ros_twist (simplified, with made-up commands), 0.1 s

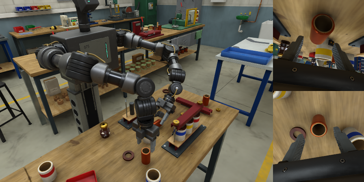R 648 -182 108, 0 0 -100, 100 0 0, 64. L 554 48 56, -11 -70 -71, 99 -15 0, 64. Base. Camera 980 -609 695, -57 65 -49, 76 65 -3

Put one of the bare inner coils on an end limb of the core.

right_twist: {linear: {x: 0.000, y: 0.000, z: 0.000}, angular: {x: 0.00, y: 0.00, z: 0.00}}
right_gripper: {position: 0.064}
left_twist: {linear: {x: -0.005, y: 0.004, z: -0.056}, angular: {x: 0.00, y: 0.00, z: 0.00}}
left_gripper: {position: 0.064}
cmd_vel: {linear: {x: 0.000, y: 0.000}, angular: {z: 0.00}}
